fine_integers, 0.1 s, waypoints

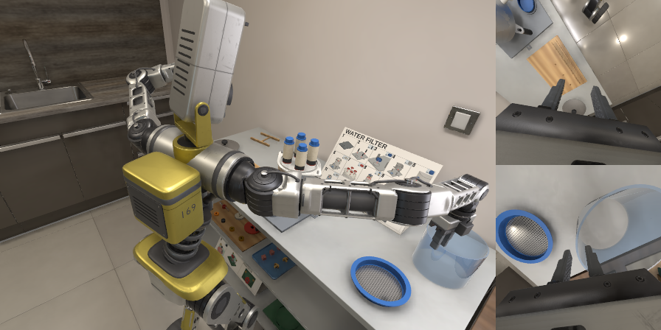R 441 -614 146, 0 0 -100, 85 -53 0, 26. L 402 257 353, 0 -1 -100, -48 88 -1, 50. Base. Camera -381 -483 767, 69 50 -53, 60 -80 3
44080,-61375,14604,27453,15195,40,2631,40232,25736,35269,7809,-30385,209,5041,0,0,0

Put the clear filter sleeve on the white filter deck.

44029,-61417,11910,27568,14988,25,2631,40240,25739,35357,7712,-30398,175,5041,29,5,2
